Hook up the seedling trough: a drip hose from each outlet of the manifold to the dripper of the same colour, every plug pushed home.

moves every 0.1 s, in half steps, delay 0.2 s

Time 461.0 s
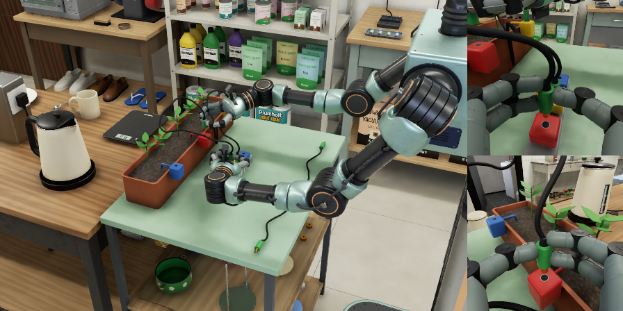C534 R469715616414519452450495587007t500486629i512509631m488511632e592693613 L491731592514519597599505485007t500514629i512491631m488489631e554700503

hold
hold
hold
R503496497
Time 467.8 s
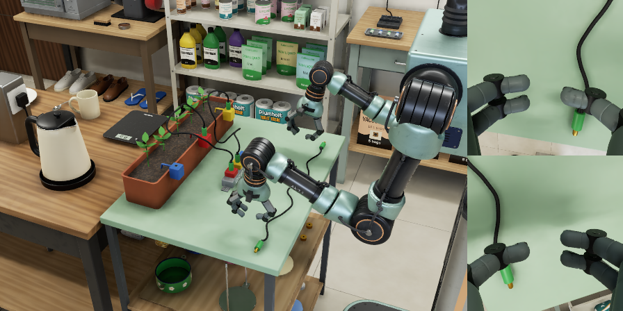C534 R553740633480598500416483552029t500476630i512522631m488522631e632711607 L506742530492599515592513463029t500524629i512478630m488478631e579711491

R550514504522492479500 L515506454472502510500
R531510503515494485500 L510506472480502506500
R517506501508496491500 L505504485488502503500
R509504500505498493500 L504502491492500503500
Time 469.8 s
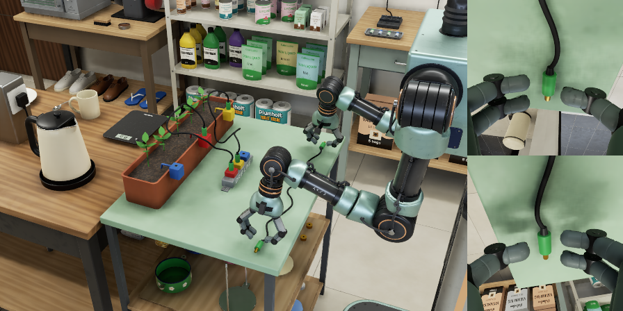C534 R569751636499598522410490542029t500476630i512522631m488522631e640713592 L511751515483598487590511458029t500524629i512478630m488478631e593712494

R503514503t500506500i500495500 L501514498i500505500m500505500
R502508501i500495500m500495500 L503510499t500495500i500505500m500505500
Ri500495500m500495500 Li500505500m500505500
Rt500501501i500495500m500495500 Li500505500m500505500
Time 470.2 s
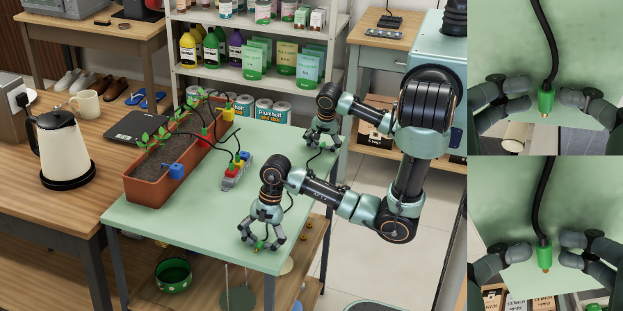C534 R569755637499598522410490542022t500480629i512520631m488519631e641713593 L511755515483598487590510458023t500520629i512480631m488480631e594712493

Rt500501501i500495500m500495500 Lt500499501i500505500m500505500
Rt500502501i500495501m500495500 Lt500498502i500504501m500505500
Rt500498501i500496501m500499500 Li500504501m500505500
Ri500496500 Lt500502501i500504501m500500499
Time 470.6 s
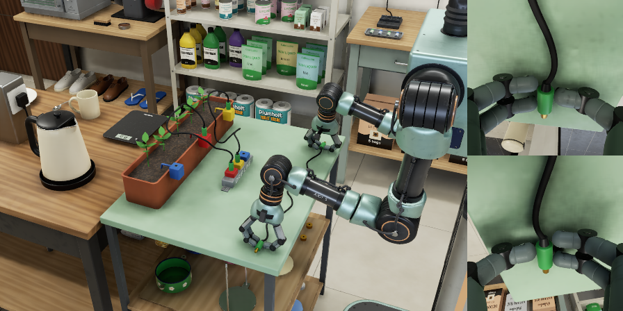C534 R569755637499598522410489542014t500483628i512514630m488514631e641713593 L511755515483598487590511458014t500517628i512486630m488486631e594712493

Ri500495500 Li500505500m500499499
Rt500500501i500501500m500499499 Lt500500501i500499500m500502499
Rt500509497i500495498m500492496 Lt500491496i500505497m500509496
Rt500517491i500489494m500486492 Lt500482490i500511493m500516491
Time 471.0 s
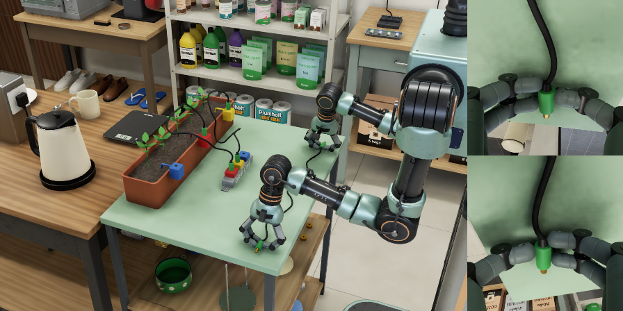C534 R569755637499598522410489542012t500482628i512510630m488513631e641713594 L511755515482598487590511458012t500517629i512490630m488487631e594713493

Rt500521486i500483490m500482488 Lt500478486i500517490m500519488
Rt500520486m500481488 Li500517490
R501494498i500483490 L500494500m500519489
R497478497497500501500t500520487i500483490 L498476504503500499500
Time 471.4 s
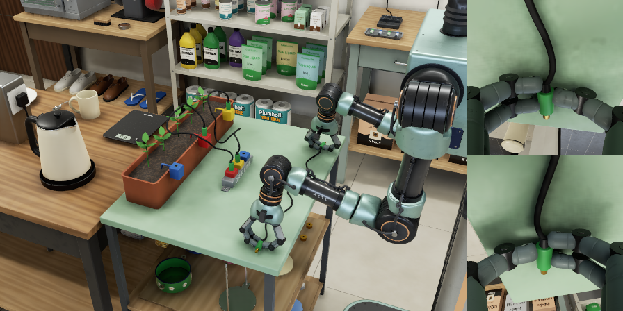C534 R569755637499598522410489542007t500486627i512509629m488511630e641713594 L511755515483598487590511458007t500514628i512491629m488489630e594713493

R489460495492502508500i500483490m500481489 L492456508512498498500
R482454492483504514500t500517489i500485492m500484491 L485446513523494497500t500483489i500514492m500517491
R470452489472504520500t500515491i500487493m500485492 L477442523535490495500t500485491i500513493m500515492
R456452485464504523500 L463438534544488495500t500484490m500516491
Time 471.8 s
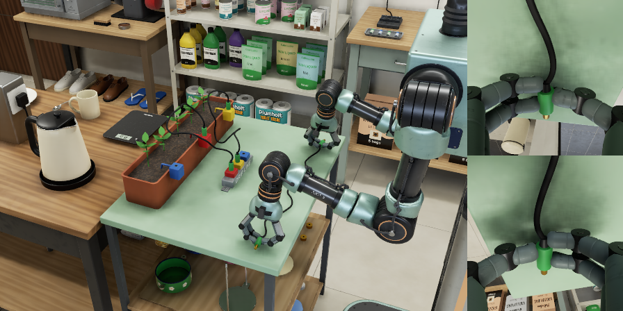C534 R568752637497598519411489543007t500486628i512509630m488511630e640713595 L510751516483598490590511458007t500514628i512491629m488489630e592713493

R449456482461504524500t500518489i500485491m500483491 L456440542546488494500t500481488i500516491m500518490
R441462481460504526500t500520487i500483490m500481489 L449442548547488492500t500479486i500517489m500520488
R437466479459504528500t500522485i500481488m500480487 L445444550549488493500t500478484i500518488m500521487
R433470478459504528500 L442448553549488493500
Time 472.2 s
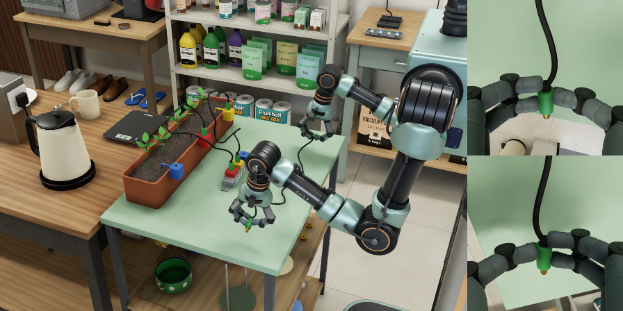C534 R557741633480598493414486550007t500486628i512509630m488511631e639710614 L502737525487597521594519472007t500514629i512491630m488489631e574710479

R430472476459506528500 L439452556549486493500
R428476475459506528500 L435456559549486493500
R425480476461504529500 L433460563548488495500
R423484475461504529500 L432464566548488495500
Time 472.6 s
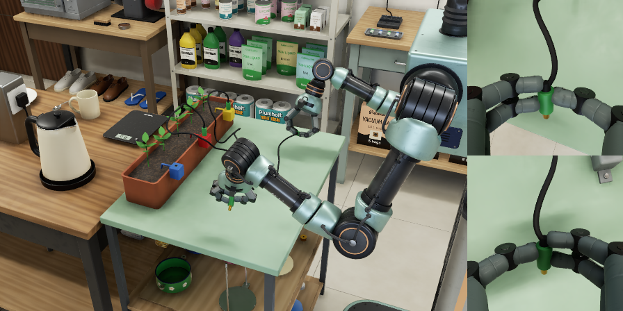C534 R542735627461586467419485557007t500486629i512509630m488511631e636708621 L489727537488585551597521488007t500514629i512491630m488489631e561706474

R421486472459504528500 L428466569550488496500
R421490472459504528500 L428470571550486496500
R419492471461506529500 L427474573548486495500
R419496471462506527500 L426478575548488495500
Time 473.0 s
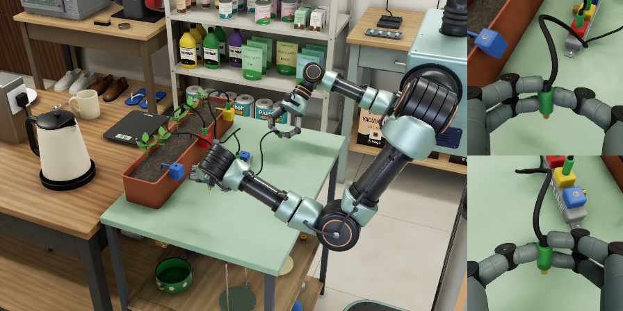C534 R527732622447567449423487563007t500486629i512509630m488511631e630707621 L476720550486566574598519501007t500514629i512491630m488489631e555703477

R422498473463504525500 L429484574546488494500
R434502476468504523500 L438494562541488496500
R452502481474504519500t500521485i500482488m500480488 L455498548531490498500
R467502486480504515500t500518488i500484491m500483490 L471500536524492500500
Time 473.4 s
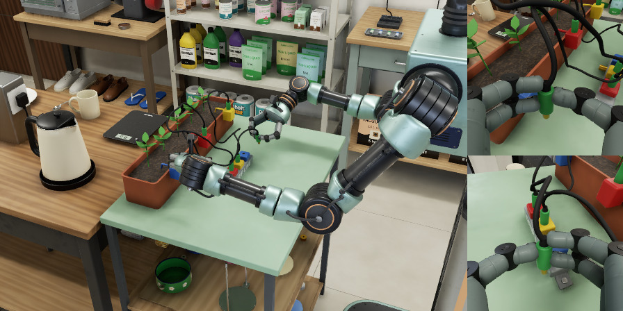C534 R508731615434536434428492569007t500486629i512509630m488511631e617705618 L458714567481535592598509517007t500514629i512491630m488489631e544696489

R480500491487502510500t500516490i500486492m500484491 L482502522516494498500t500479485i500518489
R490502493493502506500 L492502514509498500500t500482488i500515491m500518490
R495500496497500503500 L497500507506500501500t500484490i500513492m500516491
R499500497497500501500
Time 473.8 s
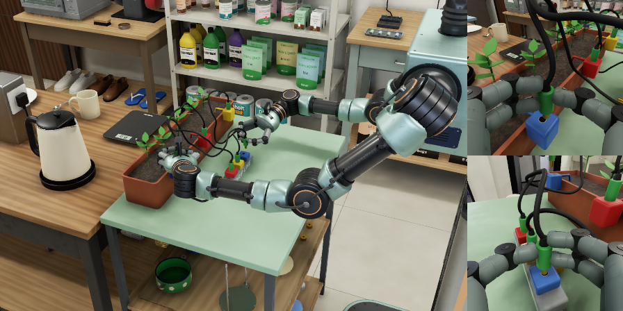C534 R501731613430522432430494571007t500486629i512509631m488511631e612704617 L451715573477522595597505523007t500514629i512491630m488489631e541693494

L503498499500498500500
hold
hold
hold
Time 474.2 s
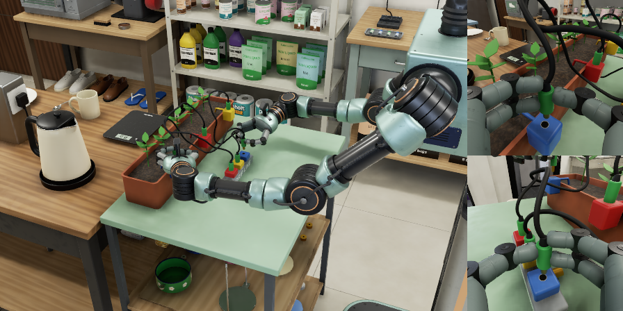C534 R500731612429519432430495571007t500486629i512509631m488511631e611703616 L450715574476519595597505524007t500514629i512491630m488489631e540692495

R503498499
hold
R502504496500500504500 L501504498501502503500
R501512494499500508500 L502512496501502507500
R501514494 L500514496
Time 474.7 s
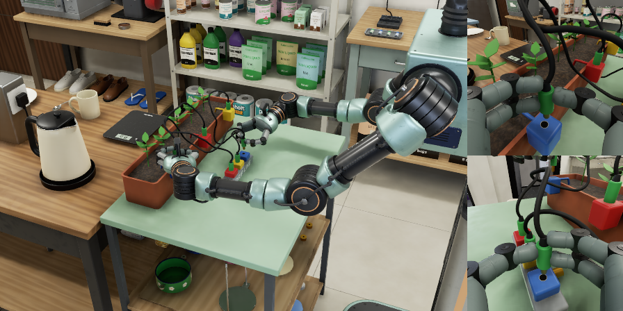C534 R500731612429519432430495571007t500486629i512509631m488511631e611703616 L450715574476519595597505524007t500514629i512491630m488489631e540692495

R501510498 L501510498
R503506499 L502504501
R503504499 L504504500
R503504499 L503504499
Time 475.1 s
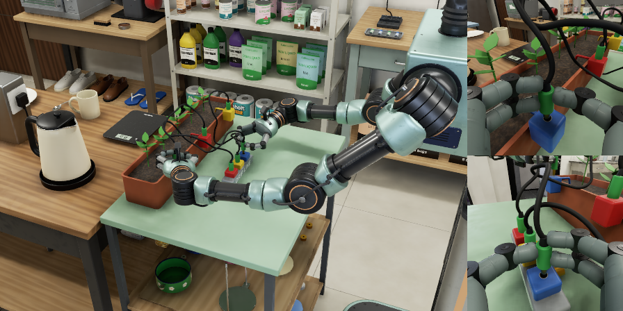C534 R500735612429516432430493571007t500486629i512509631m488511631e610703616 L450718574476518595597508523007t500514629i512491630m488489631e539691495

R502506501 L503506499
R503506499 L503506499
R503508499 L503508499t500482489i500514492m500517490
Rt500517489i500485491 L503508499t500481487i500516490m500519489
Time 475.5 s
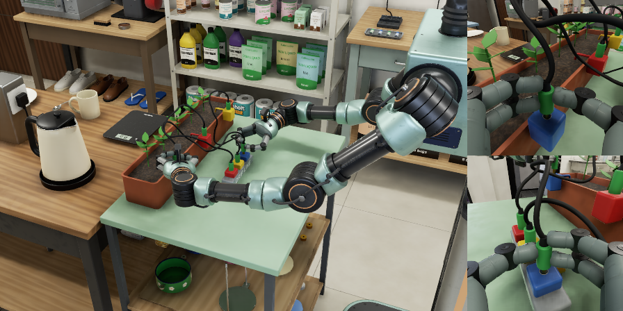C534 R500736612429516432430493571007t500486629i512509631m488511631e609703616 L450719574476518595597508523007t500514629i512491630m488489631e538690496

Rt500519487i500483490m500482489 Lt500479485i500518489m500520487
Rt500521485i500482488m500480487 Lt500478484i500519488m500521487
Rt500522484i500481487m500479487
R500506500 L503508499
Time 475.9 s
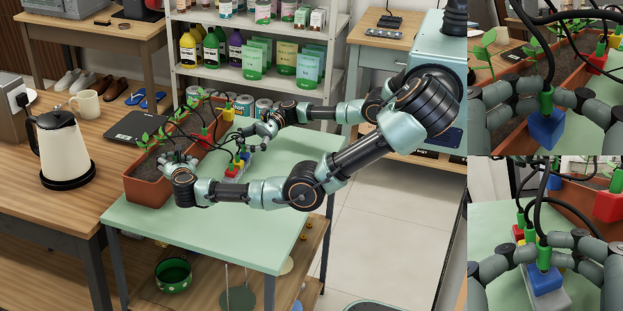C534 R500736612429516432430493571007t500486629i512509630m488511631e609702616 L450719574476518595597508523007t500514629i512491630m488489631e538690496

R500514500 L501516498
R502522501 L501526498
R502530501 L500532500
R501530503 L501536498
R501534503 L499542497
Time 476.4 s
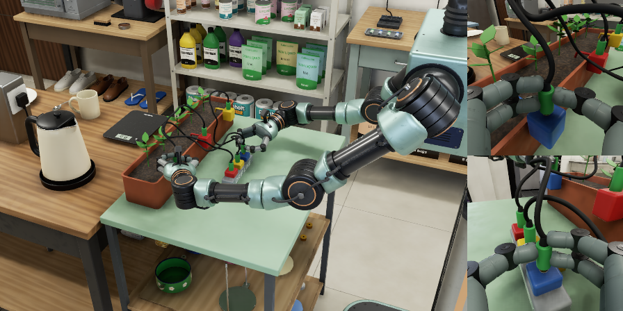C534 R500737612429516432430493571007t500486629i512509630m488511631e607701617 L450721574476517596597508523007t500514629i512491630m488490631e536688497

R501538503 L498546499
R501538503 L498540499
hold
R501530503
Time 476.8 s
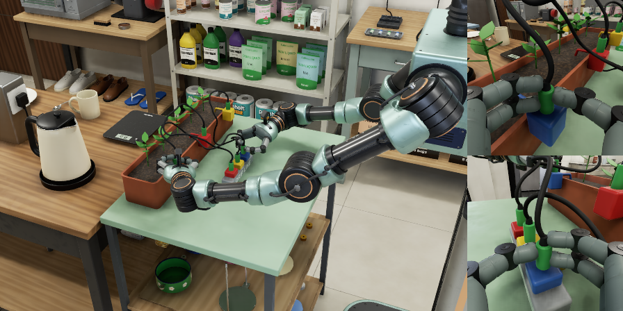C534 R500738612429515432430492571007t500486629i512509631m488510631e605700617 L450722574476516596597509523007t500514629i512491631m488489631e534684498

hold
hold
R502522501 L507530494t500478483i500521486m500523485
R502512501 L509518495
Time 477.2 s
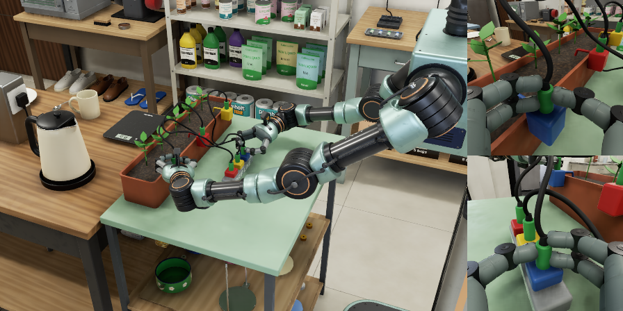C534 R500739612429515431430492571007t500486629i512509631m488510631e605700618 L449722575476516596597509523007t500513629i512490631m488489632e532683499

R503506499 L509508495
R503498497 L509500495
R503496497 L509496495
R503494497 L508492497
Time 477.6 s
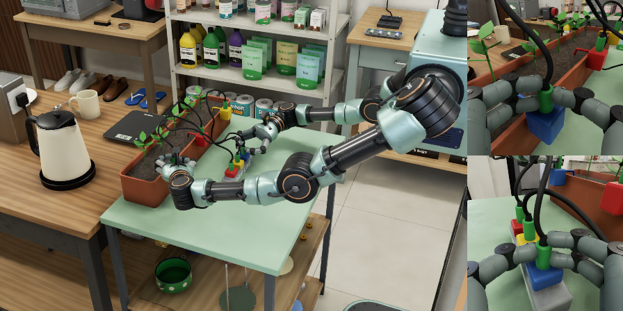C534 R500739612429516432430493571007t500486629i512509631m488510631e608702617 L448722575476518595597508523007t500513630i512490631m488489632e535687498

hold
R504494495
hold
hold
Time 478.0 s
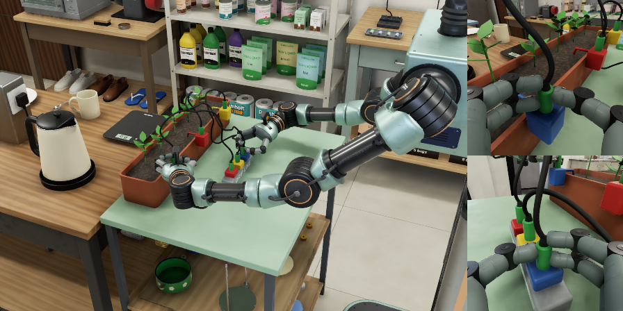C534 R500739612429517432430493571007t500486629i512509630m488511631e609703616 L449722575476518595597507523007t500513630i512491631m488489632e536688497

hold
R503496497 L503496497t500477482
R503496499t500518488i500486491m500484490 L503498499t500482487i500515489m500518488
R503498499t500506496i500499497m500497496 Lt500494495i500502496m500504495
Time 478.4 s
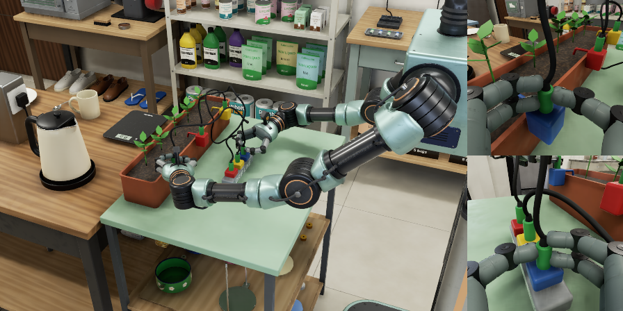C534 R500739612429517432430493571007t500486629i512509630m488511631e609703616 L449722575476518595597507523007t500513630i512491631m488489632e537688497

Rt500494501i500510500m500508499 L503498499t500506500i500491499m500493498
Rt500491502i500512500m500510499 Lt500509502i500488500m500490499
R504496502t500491502i500512500m500510500 L502498494t500510501i500488500m500490499
R518496510t500495500i500506500m500506500 L506498485t500506500i500494500m500494500
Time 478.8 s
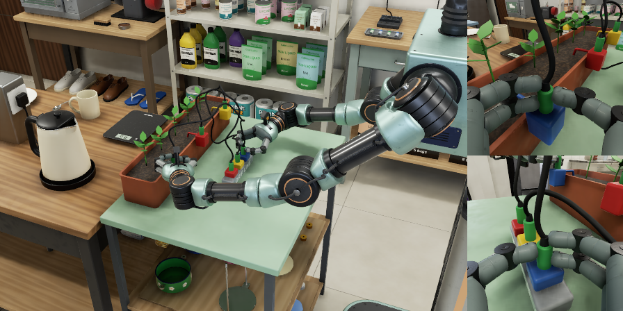C534 R500739612429516432430493571010t500485629i512512630m488513630e608702616 L449722575476518595597508523010t500515629i512488630m488487631e536687497

R536494518t500499499i500502500m500502500 L507496473t500501499i500498500m500498500
R563486515 L507488455500502500500
R585476504500502500500 L503482438
R603472484m500499500 L493472427500502500500
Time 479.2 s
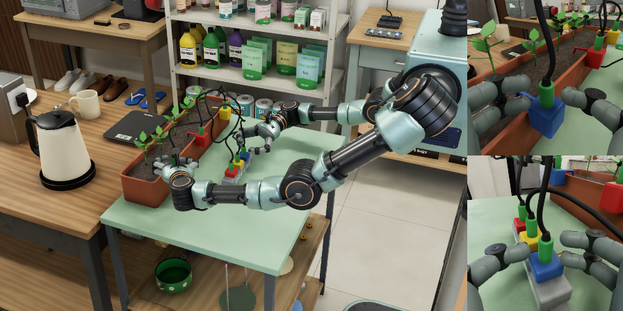C534 R504738614429517432430493571028t500477630i512522630m488522630e616705617 L449721571476518595597507523028t500523630i512478630m488478630e538690493

R611466465500502500500t500497500i500503500m500503500 L483466425500502500500t500503500i500497500m500497500
R614464454500502500500t500489501i500511502m500511502 L469460426501504498500t500511501i500489501m500489501
R612466448500504500500 L463462429501504498500
R604468451t500492501i500508501 L464462437500504500500t500508501i500492501m500492501
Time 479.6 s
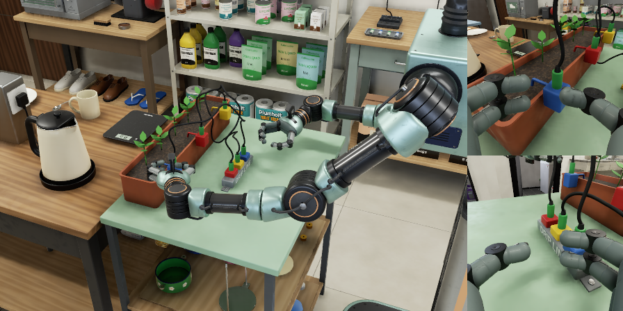C534 R523733612428518433431493572028t500477629i512522630m488522630e636710615 L447717558478518596597507521028t500523629i512478630m488478630e537690486

R589472460499504502500 L474468445500504500500
R567478472 L482474457
R553484479m500501500 L488482468498502499500
R532490488 L493488482
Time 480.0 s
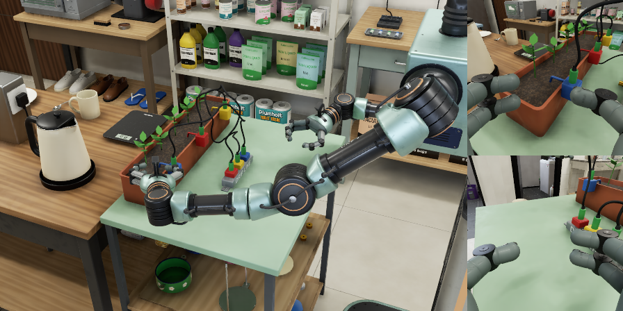C534 R544726602426518435433493574049t500466630i512532632m488532632e662708613 L440710545481518596598507518049t500533631i512468632m488468632e529680482

R518494493500500500500 L496492489
R510496498
hold
hold
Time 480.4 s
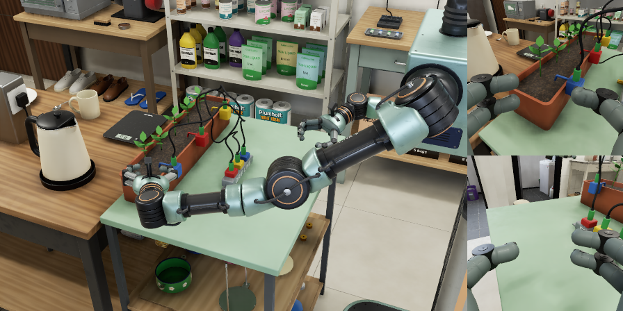C534 R552724599425518436434493575050t500466631i512533632m488533632e672704613 L437707540482519596598506517050t500534631i512468632m488468632e525675480

hold
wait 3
L504496500
hold
hold
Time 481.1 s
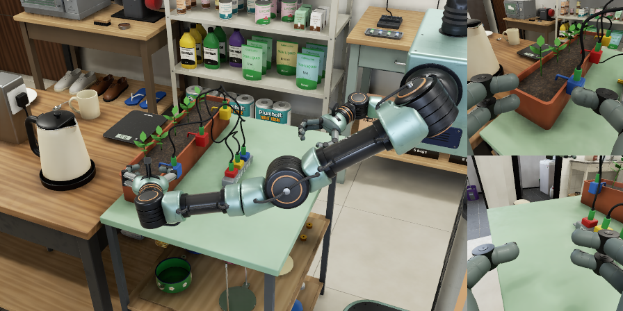C534 R552724599426518436434493575050t500466631i512533632m488533632e672704613 L437707540482519596598506517050t500534631i512468632m488468632e525675480

hold
hold
hold
hold
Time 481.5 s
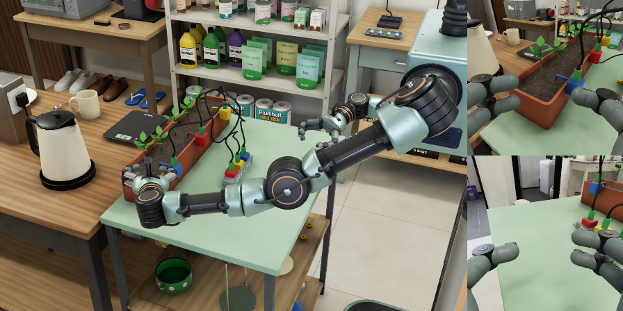C534 R552724599426518436434493575050t500466631i512533632m488533632e672704613 L438707540482519596598506517050t500534631i512468632m488468632e525675480

hold
hold
hold
hold
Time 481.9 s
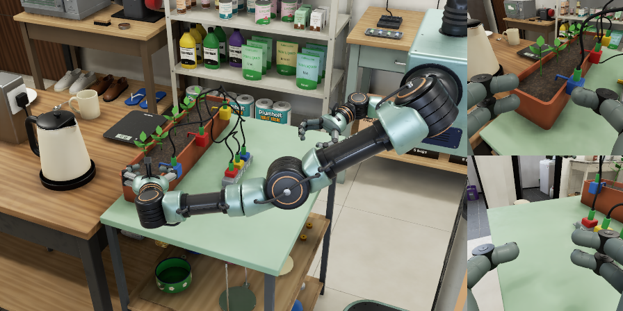C534 R552724599426518436434493575050t500466631i512533632m488533632e672704613 L438707540482519596598506517050t500534631i512468632m488468632e525675480

done
